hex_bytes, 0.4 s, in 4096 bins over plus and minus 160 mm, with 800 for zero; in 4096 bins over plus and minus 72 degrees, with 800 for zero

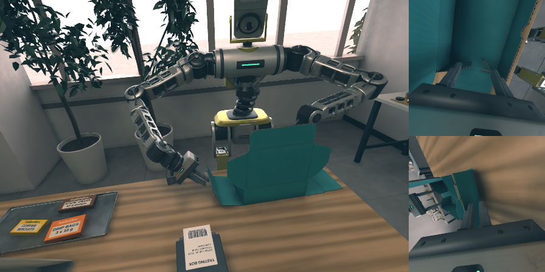R -28 514 595, 72 69 4, -68 72 -10, 12. L 306 501 649, -17 98 -4, -13 1 99, 68. Base. Camera 584, -3 48 88, 100 6 0

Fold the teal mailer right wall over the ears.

8066029638BB8AF818524800800800800800800627800800800
